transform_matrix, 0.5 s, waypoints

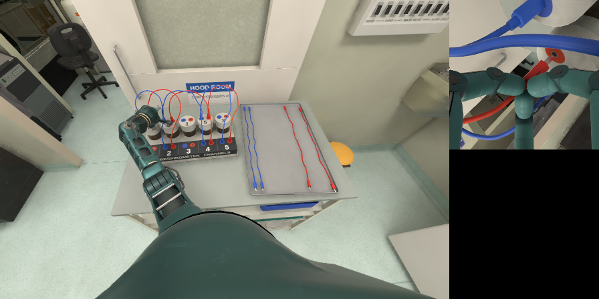R 757 260 1003, 76 19 -62, -50 78 -38, 4, tips 0 -9 138, 11 6 133, -9 5 138. Base. Head -8 54. Camera 102 -10 1570, 58 -8 -81, -14 -99 0
matrix: -0.408 -0.499 0.765 0.757 -0.594 0.781 0.193 0.260 -0.693 -0.376 -0.615 1.003; gripper: 0.004; thumb: 0.000 -0.009 0.138; index: 0.011 0.006 0.133; middle: -0.009 0.005 0.138
base: 0.000 0.000 0.000
head: -0.144 0.950

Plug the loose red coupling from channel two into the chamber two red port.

matrix: -0.407 -0.498 0.765 0.758 -0.594 0.781 0.192 0.260 -0.694 -0.376 -0.614 0.991; gripper: 0.000; thumb: 0.000 -0.002 0.134; index: 0.011 0.007 0.133; middle: -0.001 0.001 0.133
